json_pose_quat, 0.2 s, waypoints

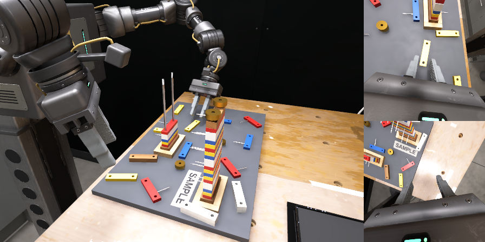R 424 -347 218, 27 13 -95, 44 -90 0, 60. L 505 125 55, -21 -59 -78, -94 34 0, 29. Base. Camera 612 -628 436, -19 86 -48, 98 21 -1
{"right": {"position": [0.424, -0.347, 0.218], "rotation": [0.033, -0.963, -0.223, -0.147], "gripper": 0.060}, "left": {"position": [0.505, 0.125, 0.055], "rotation": [0.271, 0.540, -0.773, 0.192], "gripper": 0.029}, "base": [0.000, 0.000, 0.000]}

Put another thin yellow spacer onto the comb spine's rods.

{"right": {"position": [0.425, -0.347, 0.218]}, "left": {"position": [0.505, 0.125, 0.037], "rotation": [0.273, 0.538, -0.775, 0.188]}}
